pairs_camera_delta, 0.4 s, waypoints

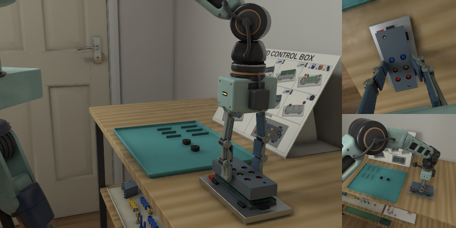R 143 106 713, -1 97 24, 94 -8 35, 57. Base. Camera 338, 0 -97 -24

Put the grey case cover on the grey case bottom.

position x=+0 y=+3 z=+0 grip=-9 | base forward=+0 left=+0 turn_left=+0.0
